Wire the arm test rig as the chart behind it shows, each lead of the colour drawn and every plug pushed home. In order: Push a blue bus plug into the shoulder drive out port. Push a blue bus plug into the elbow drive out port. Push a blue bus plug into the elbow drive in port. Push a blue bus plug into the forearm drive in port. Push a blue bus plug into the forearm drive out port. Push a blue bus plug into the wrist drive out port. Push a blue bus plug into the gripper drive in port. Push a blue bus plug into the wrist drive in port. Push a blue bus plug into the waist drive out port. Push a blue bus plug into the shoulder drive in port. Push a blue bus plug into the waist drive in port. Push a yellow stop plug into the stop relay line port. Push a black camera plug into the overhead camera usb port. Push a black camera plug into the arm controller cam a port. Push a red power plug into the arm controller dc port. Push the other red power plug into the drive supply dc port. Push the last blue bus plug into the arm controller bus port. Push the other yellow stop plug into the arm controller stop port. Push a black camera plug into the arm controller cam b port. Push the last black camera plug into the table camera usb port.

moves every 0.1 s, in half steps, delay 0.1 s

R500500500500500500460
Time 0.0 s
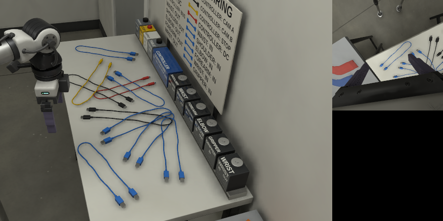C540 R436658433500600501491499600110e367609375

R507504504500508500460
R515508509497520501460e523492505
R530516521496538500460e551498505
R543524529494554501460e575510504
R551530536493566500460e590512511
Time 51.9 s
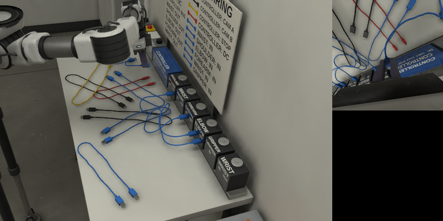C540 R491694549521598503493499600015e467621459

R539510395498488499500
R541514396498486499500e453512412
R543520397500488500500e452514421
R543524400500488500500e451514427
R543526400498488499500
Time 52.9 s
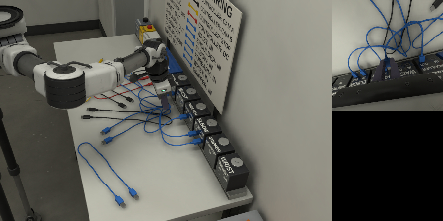C540 R512705499521598507471499596015e444631425

R550542439498492499500
R547540470498494499500
R535534493
R518520504
hold
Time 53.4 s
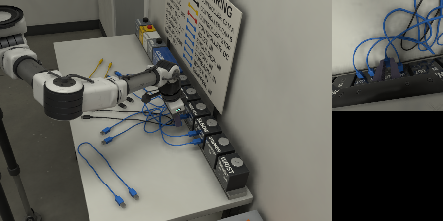C540 R522713491521597507467500594015e446637425

hold
R500500500
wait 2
R512498496503500499500
R521496492
R523496493503502499500
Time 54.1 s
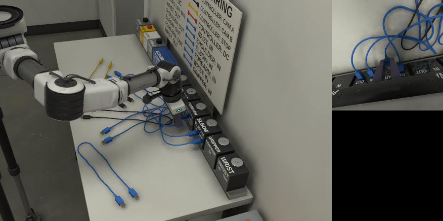C540 R523713491522597508468499595015e446638425

R518498502
R516500505
R515500507
R514500504
R509500501
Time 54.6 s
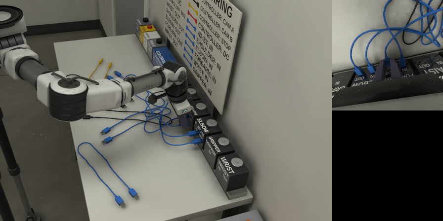C540 R527713491521597508468499595015e448639427

hold
R504500500499500497500
hold
hold
R511500502
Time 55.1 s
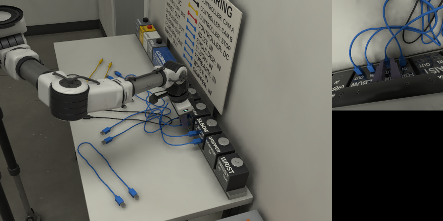C540 R527713491522597508468499595015e448639427

R517500503
R520500505e512494512
R523500505
hold
hold
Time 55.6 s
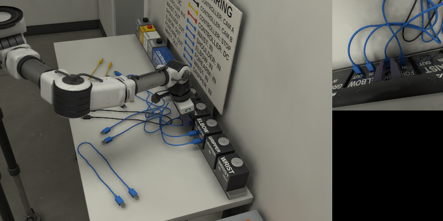C540 R529713492520598508468499595015e450638429

R507500500
R501500498
R499500497
hold
hold
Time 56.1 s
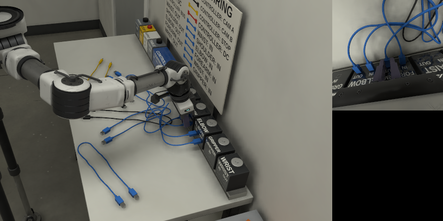C540 R529713492522597508468499595015e449638428

R501498498500500500515
hold
hold
hold
hold
hold
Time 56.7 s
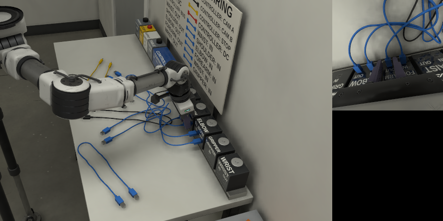C540 R529713491522597508468499595030e449638427

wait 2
R494482499
R483466494
R458458476500506500500
R437468454501516503500e444468458
R432482427501532506500e428472449
